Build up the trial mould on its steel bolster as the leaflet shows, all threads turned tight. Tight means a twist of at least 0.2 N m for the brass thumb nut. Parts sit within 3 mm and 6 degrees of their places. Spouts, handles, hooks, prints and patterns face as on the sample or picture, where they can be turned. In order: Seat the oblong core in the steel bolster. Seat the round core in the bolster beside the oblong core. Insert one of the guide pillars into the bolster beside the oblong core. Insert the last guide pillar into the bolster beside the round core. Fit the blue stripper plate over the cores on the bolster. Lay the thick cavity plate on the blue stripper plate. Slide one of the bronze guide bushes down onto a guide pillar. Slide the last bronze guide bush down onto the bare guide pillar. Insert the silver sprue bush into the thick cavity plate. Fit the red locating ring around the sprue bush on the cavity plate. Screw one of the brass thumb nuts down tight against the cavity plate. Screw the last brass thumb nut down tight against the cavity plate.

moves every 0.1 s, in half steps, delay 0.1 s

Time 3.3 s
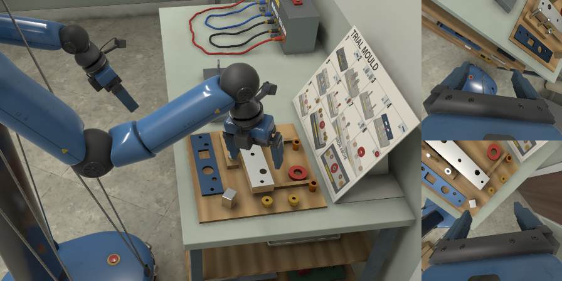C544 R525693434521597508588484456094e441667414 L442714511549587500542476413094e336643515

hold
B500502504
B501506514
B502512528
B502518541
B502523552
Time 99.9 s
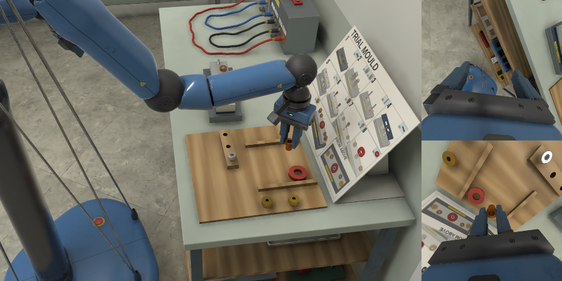C544 R550720477500600499414500551022e472666463 L407714569542587526582476449094e315643516

R436488601502462502500
R438490602500462502500
R438490602500462500500
R436492601500462500500
R436494601502462502500
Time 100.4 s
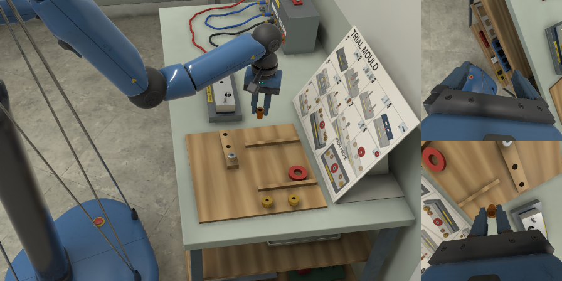C544 R533716505500600499402500518022e461671472 L407714569542587526582476448094e315643516

R439496598502464502500
R443500592502466500500
R451504577500470500500
R463508558500478500500
R480512534502488500500
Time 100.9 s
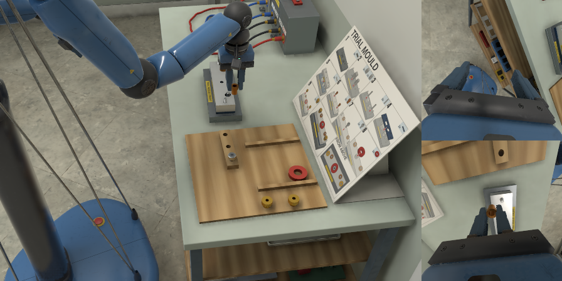C544 R516716531500600499401500485022e456671481 L407714569542587526582476448094e315643516

R492512513502496500500
R498508502
R500504500
hold
hold
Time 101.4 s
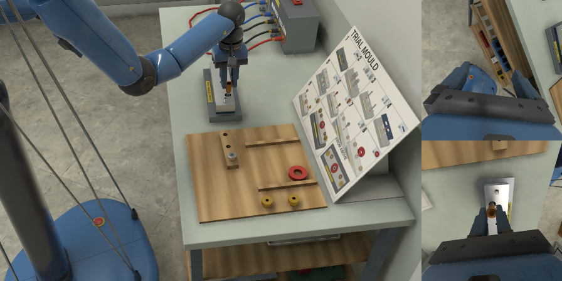C544 R513719535500600500402500479022e455670482 L407714569542587526582476448094e315643516

hold
hold
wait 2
R498502498
R496506498
R498508500
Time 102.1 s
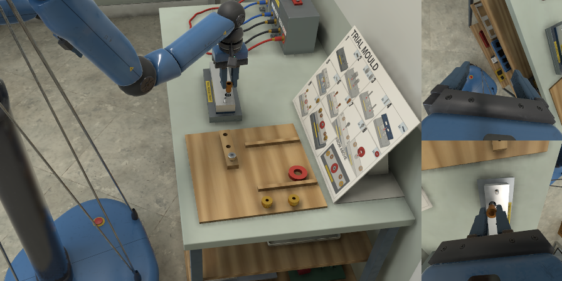C544 R513719535500600500402500479022e455670482 L407714569542587526582476448094e315643516

R500508500
R500508500
R500508500
R500508500
R500508500
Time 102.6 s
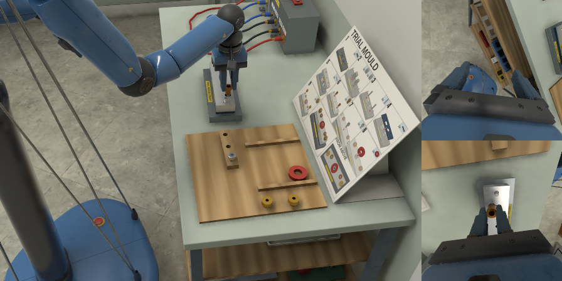C544 R513721535500600500402500479022e454671482 L407714569542587526582476448094e315643516

R498510500
R498510500
R498512500
R500500500500500500500
hold
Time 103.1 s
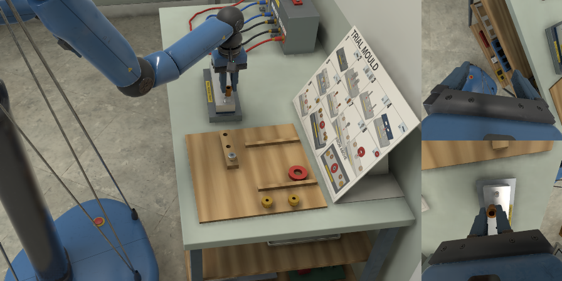C544 R513722535501600500402501479022e454671482 L407714569542587526582476448094e315642516

hold
hold
hold
hold
hold
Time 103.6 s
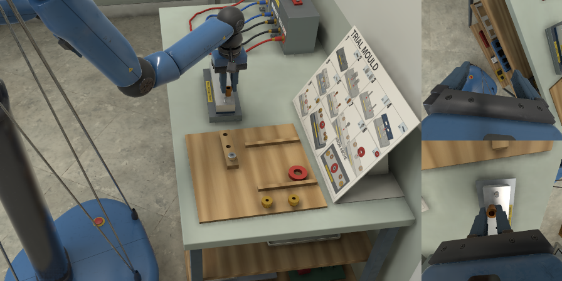C544 R513722535500600500402500479022e454671482 L407714569542587526582476448094e315643516

R500502500500498502500
R498508500
R500510500500500500500
R500508500
R498504500500506500500
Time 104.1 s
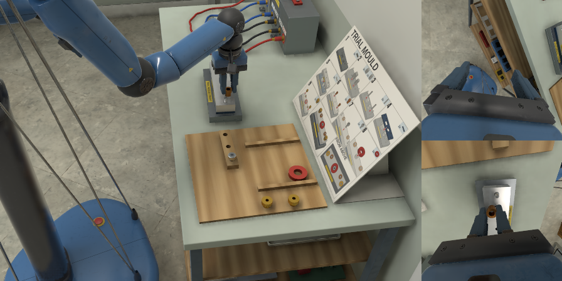C544 R513724535500600500402500479022e454671482 L407714569542587526582476448094e315643516

R498502500500520500500
R500502500500532500500
R500500500500538500500
R500500500500536500500
R500502500500532500500
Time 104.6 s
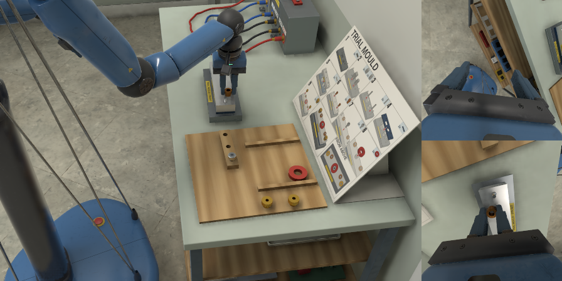C544 R513725535500600500400500499022e454671482 L407714569542587526582476448094e315643516

R498504500500526500500
R498506500500518500500
R498508500500514502500
R498510500500510502500
R498512500500506500500
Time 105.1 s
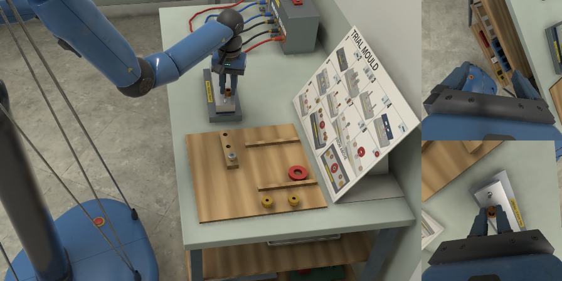C544 R513725535500600500402500521022e454671482 L407714569542587526582476448094e315643516

hold
R502500500
R500500500500498502500
hold
hold
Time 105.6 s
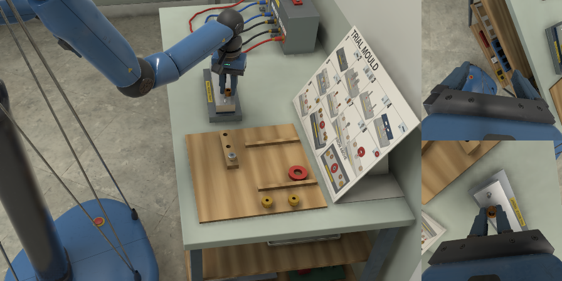C544 R513725535500600500403500523022e454671482 L407714569542587526582476448094e315643516

R500500500500498500500
hold
R500500500500498500512
R498500500500496500500
hold
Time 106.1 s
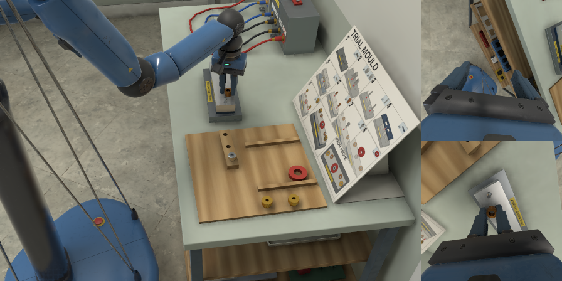C544 R513725535500600500403500523022e454671482 L407714569542587526582476448094e315643516

hold
hold
R500500500
hold
R502492500
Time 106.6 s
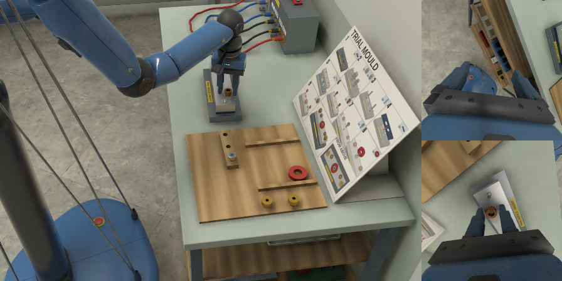C544 R513725535500600500402500521034e454671482 L407714569542587526582476448094e315643516

R502484502500500500481
R502486502
R500492500
hold
hold
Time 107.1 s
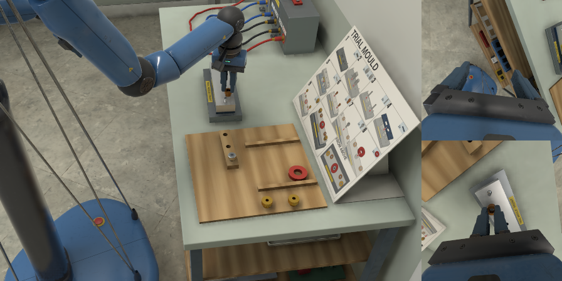C544 R513722535500600500402500521015e454671482 L407714569542587526582476448094e315643516

hold
R500506500
R498512500
R498514500
R498520498498500502500
R498526498
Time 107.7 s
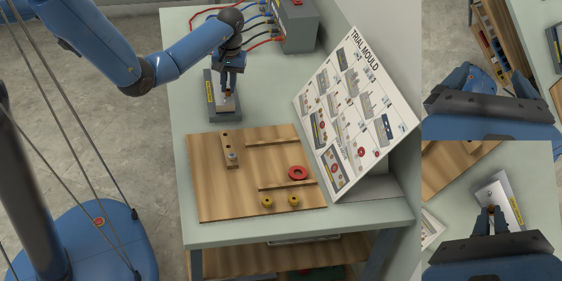C544 R513723535500600500402500521015e454671482 L407714569542587526582476448094e315642516

R498532498
R496534498
R496532498
R494534495
R494538495498500504500
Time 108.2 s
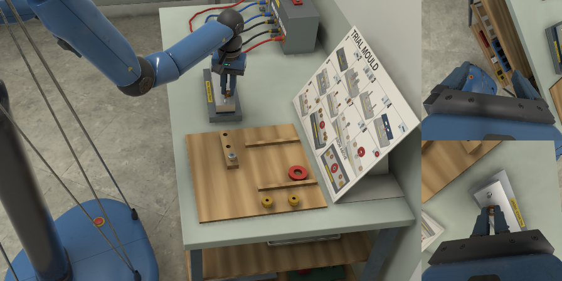C544 R513725535500600500402500521015e454670482 L407714569542587526582476448094e315643516

R494540495
R494538495
R496530496
R496520498500500502500
R498512500
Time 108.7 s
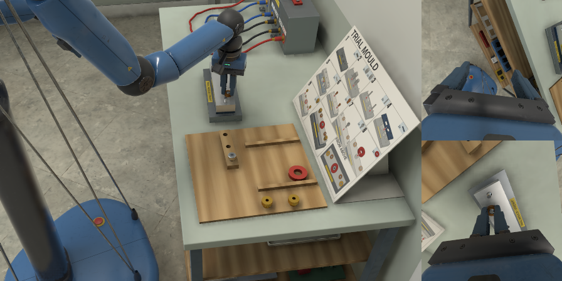C544 R513725535500600500402500521015e455670482 L406714569542587526582476448094e315643516

R498506500
R500504500500500500500
hold
hold
R500500500500500500523
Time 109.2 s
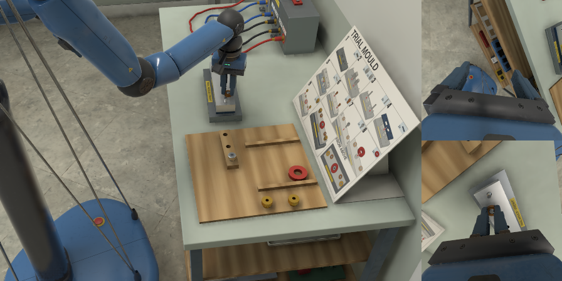C544 R513725535500600500402500521015e454671482 L407714569542587526582476448094e315643516

R500496500
hold
hold
hold
hold
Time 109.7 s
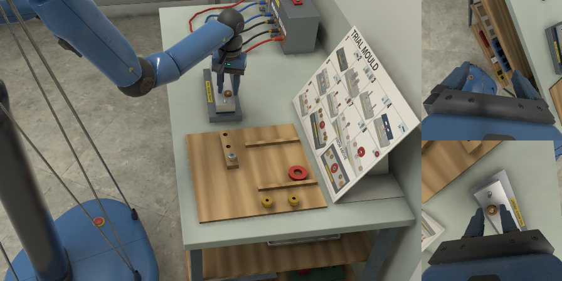C544 R513725535500600500402500521038e454671482 L407714569542587526582476448094e315643516

R500504500
R500510500
R500512500
R500510500
hold
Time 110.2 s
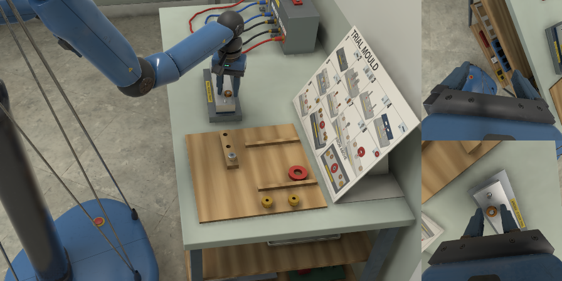C544 R513726535500600500402500521038e454671482 L407714569542587526582476448094e315643516

hold
R500500500500500500462
hold
hold
hold
hold
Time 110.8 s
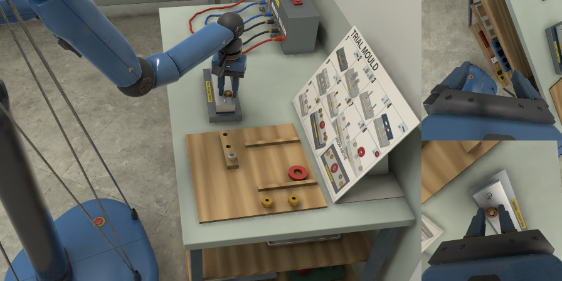C544 R513727535500600500402500521024e454671482 L407714569542587526582476448094e315643516

hold
hold
hold
R500498500
R500496500
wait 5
R500498500
R500498500500500500516
R500500500
hold
hold
hold
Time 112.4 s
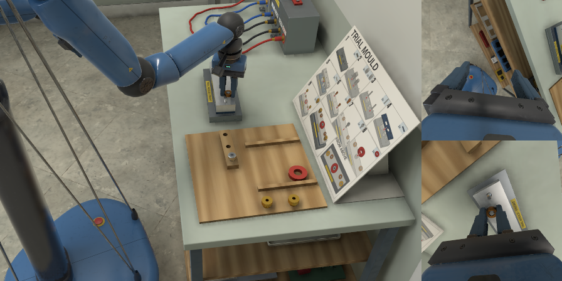C544 R513727535500600500402500521025e454671482 L407714569542587526582476448094e315643516

R498500500
hold
hold
hold
R500488500
R500476496500498500500
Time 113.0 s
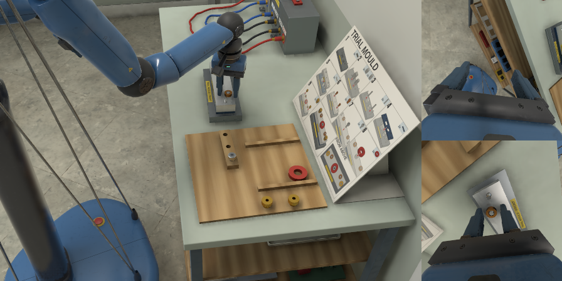C544 R513727535500600500402500521038e454671482 L407714569542587526582476448094e315643516

R502470484498486498500
R502470468494472495500
R501476454491460495500
R502484446489454493500
R502492444487452492500
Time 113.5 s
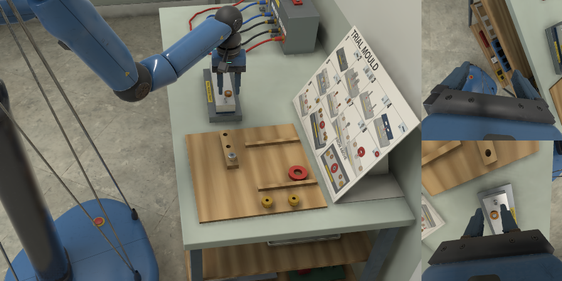C544 R514719528504600495400504497038e452672479 L407714569542587526582476448094e315643516

R502496444483452492497
R505498442483452490500
R505500442483452490500
R504502444481454488500
R504504444481454488500
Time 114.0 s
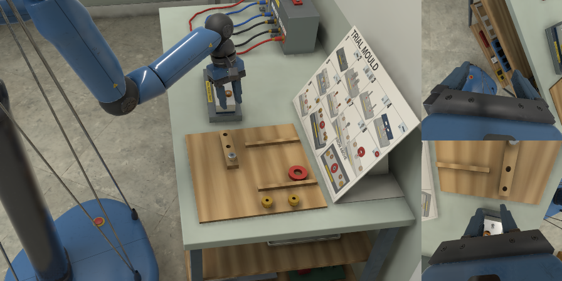C544 R515719512517597485412508453035e445677472 L407714569542587526582476448094e315643516

R506506444483454488500
R506506444483454486500
R506506444484454484500
R506508444484454484500
R504508444486452484500
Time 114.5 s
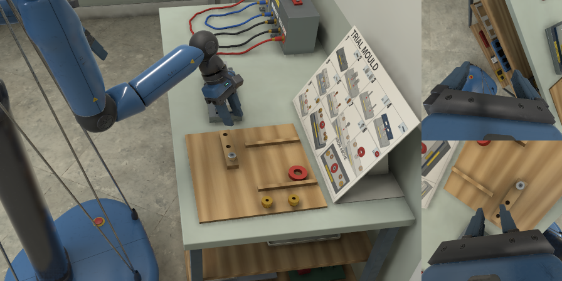C544 R516720496537591482443508419035e433680461 L407714569542587526582476448094e315643516

R504508444487452487500
R504510444487452487500
R504514446489452487500
R504516450491456489500
R503514456493460491500
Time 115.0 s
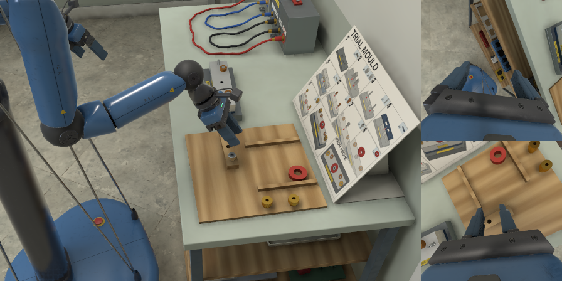C544 R517724481554584494485502401035e416681450 L407714569542587526582476448094e315643516

R501514470496472496500
R500512486498486498500
R501508494
R500504498500498500500
hold
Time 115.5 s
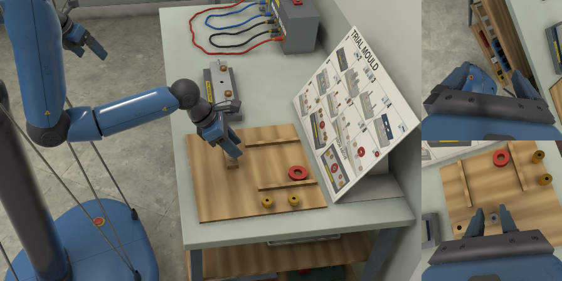C544 R518727475557582502503500400035e408680449 L407714569542587526582476448094e315643516

hold
hold
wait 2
R496508500500502500500
R492518499
R494522499500502500500
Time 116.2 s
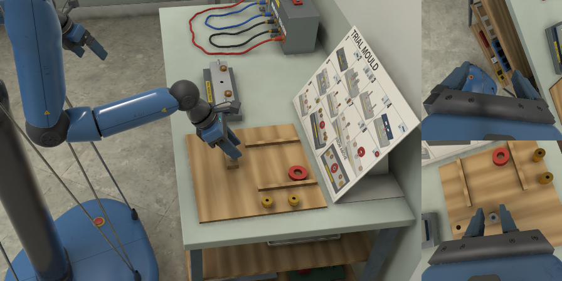C544 R517729475557582501502500400035e408680448 L407714569542587526582476448094e315643516

R498520498
hold
R500504500
hold
R500500500500500500465
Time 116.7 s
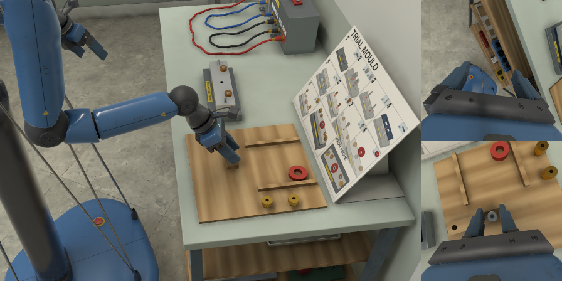C544 R517732475557582501502500400035e407680448 L407714569542587526582476448094e315643516

hold
hold
hold
hold
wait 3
R500488500
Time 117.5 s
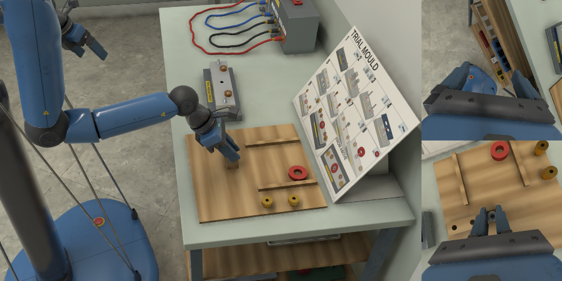C544 R517732475557582501502500400020e407680448 L407714569542587526582476448094e315643516

R500474500
R500460502
R499452506
R498454522500494500500
R497462544500486500500
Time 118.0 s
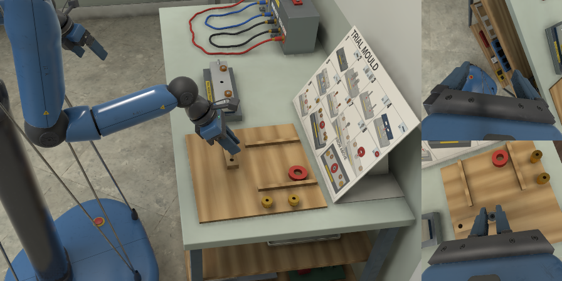C544 R517724476557582501502500400020e408680448 L407714569542587526582476448094e315643516

R496466574500480500500
R495466598500474500500
R494468610500470500500
R493470616500470500500
R493476620502472502500
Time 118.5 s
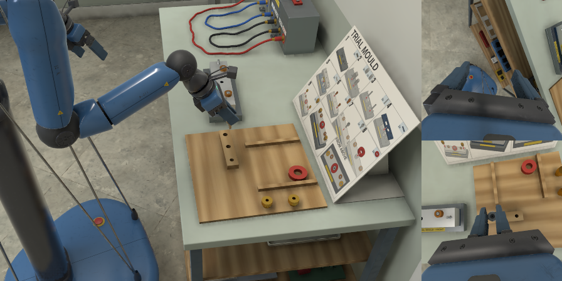C544 R515714497556582512522499402020e415681449 L407714569542587526582476448094e315643516

R491482620502472502500
R491486620500474500500
R490490622500476500500
R493498620502476500500
R493508614502478500500
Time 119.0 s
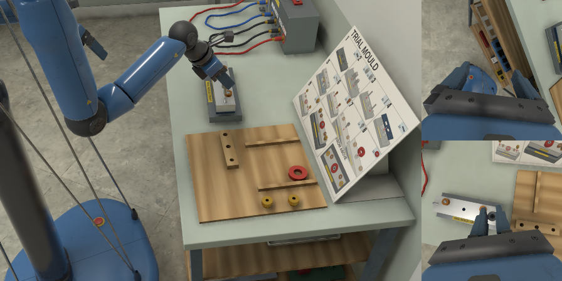C544 R512709533551582526547499412020e431680463 L407714569542587526582476448094e315643516

R493524596502484500500
R494534572502488500500
R496532540
R498524514500498500500
R500516502
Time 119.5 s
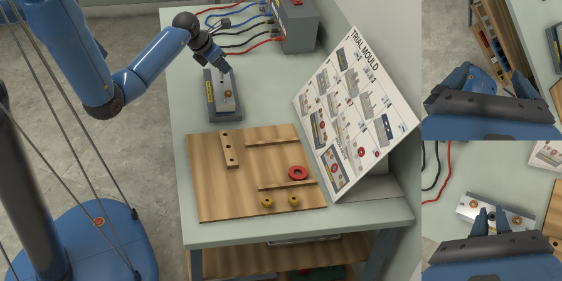C544 R511715553547582533557500418020e435679470 L407714569542587526582476449094e315643516

hold
R500502498
hold
R500500500
hold
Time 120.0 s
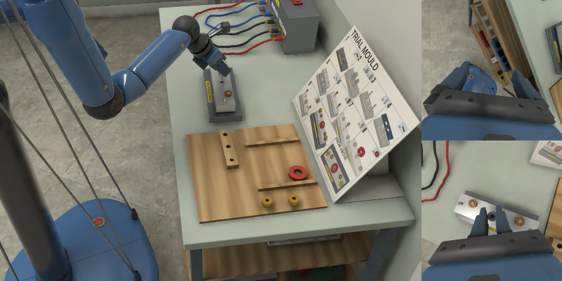C544 R511718553547582533557500418020e435679470 L407714569542587526582476448094e315643516

hold
R500500500
R500504500
R500506500
R500508500
R500510500
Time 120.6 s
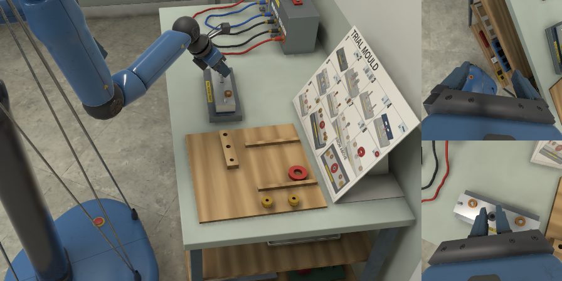C544 R511719553547582533557500418020e435679470 L407714569542587526582476448094e315643516

R500510500
R500510500
R500508500
R500508500
R500510500
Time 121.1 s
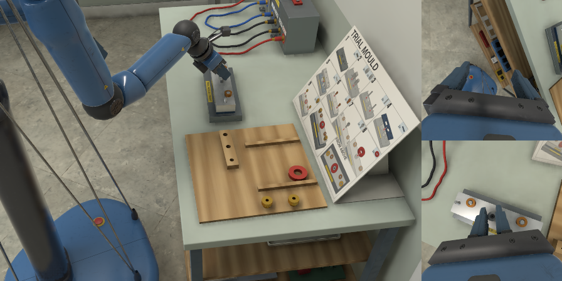C544 R511721553547582533557500418020e435679470 L407714569542587526582476448094e315643516

R500510500
R500508500
R500508500
R500510500
R500508500
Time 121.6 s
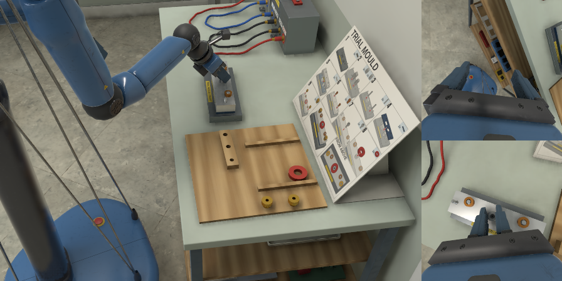C544 R511724553547582533557500418020e435679470 L407714569542587526582476448094e315643516

hold
hold
R500502500500500502511
hold
hold
hold
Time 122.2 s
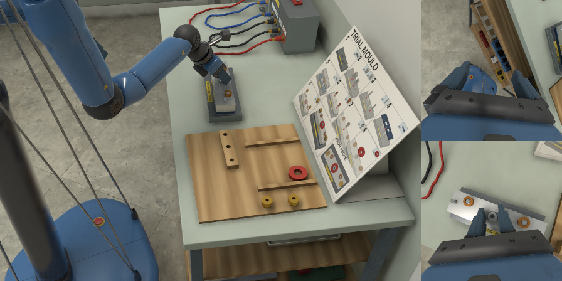C544 R511725553547582533557500418031e435679470 L407714569542587526582476448094e315643516

hold
hold
R500488498
R500474496
R510466483500508498500
R522464466502518498500
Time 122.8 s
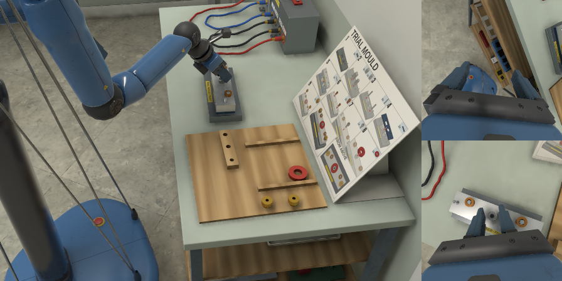C544 R511721552547582532557500418031e435679470 L407714569542587526582476448094e315643516

R537472440502530498500
R548482417500540496500
R555494406501548494500
R558502400501550494533
R558508400501552494500
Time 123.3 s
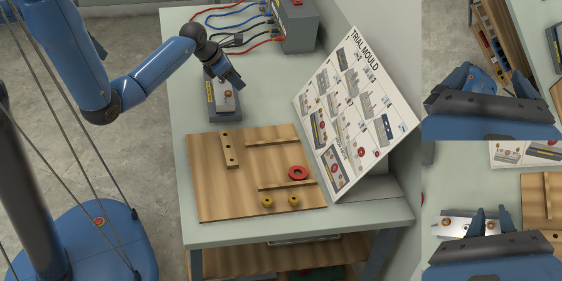C544 R523716532558580515525500403031e434680466 L407714569542587526582476448094e315643516

R558512400501552494500
R558514400499552494500
R556516400497552494500
R554520397497552494500
R554522397499550494500
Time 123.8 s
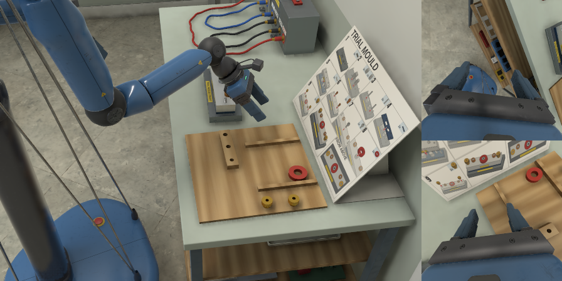C544 R539720504563576484476500403064e438679465 L407714569542587526582476448094e315643516

R554522399497550494500
R554524399496552496500
R552526399496550496500
R549528403496548496500
R542526416496540496500
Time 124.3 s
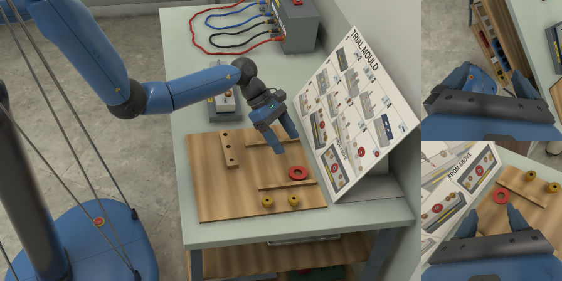C544 R553727476552573455434500425064e450676467 L407714569542587526582476448094e315643516

R531522435496532498500
R519518460496520500500
R510512479498510500500
R503508492
R500502498500502498500
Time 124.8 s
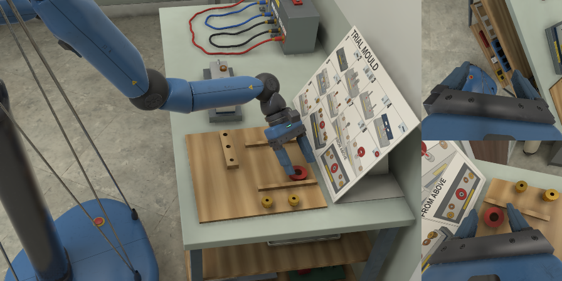C544 R560732463541571443419499441064e463670469 L407714569542587526582476448094e315643516

R500500500
hold
hold
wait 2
R498508500
R498518500
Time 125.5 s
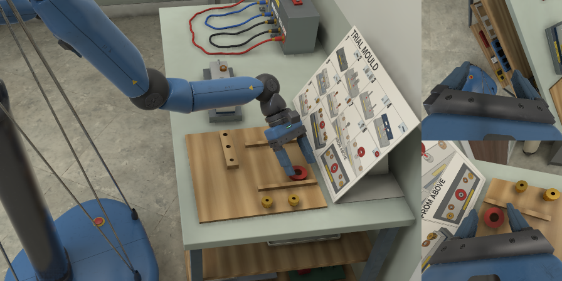C544 R560733463542571443419500441064e463670469 L407714569542587526582476448094e315643516

R498520500
R500518500
R500512500
hold
hold
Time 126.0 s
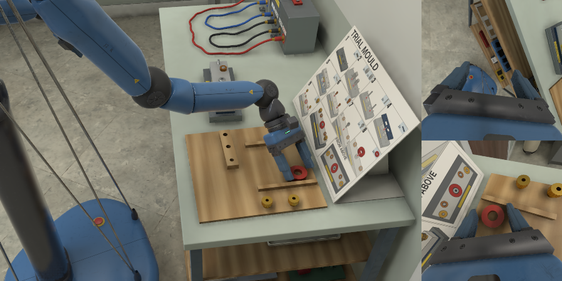C544 R560737463542570443419500441064e465669470 L407714569542587526582476448094e315643516

R500500500500500500460
R500500500500500500460
R500498500500500500460
R500498500500500500460
R500500500500500500490
R500500500500500500490
R500500500500500500490
hold
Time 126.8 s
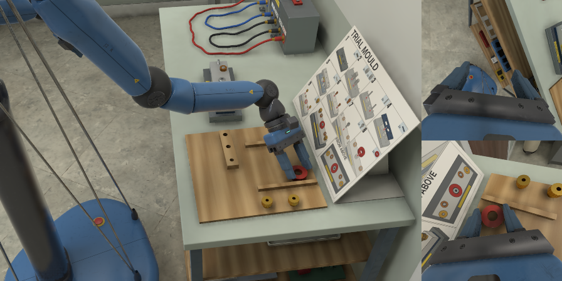C544 R560737463542571443419500441049e465669470 L407714569542587526582476448094e315643516

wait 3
R498490504500498500500
R493482511500494500500
R484476532500484500500
R472470555500474500500
R459468580500462500500
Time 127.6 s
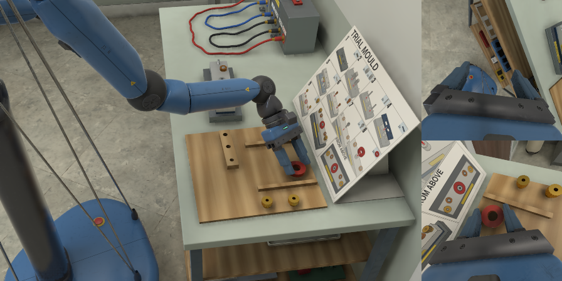C544 R558734467545571445423500436049e460672469 L407714569542587526582476448094e315643516

R449468599500452500500
R444470606500448500500
R445472609500446500500
R445474611500444500500
R443476608500444500500
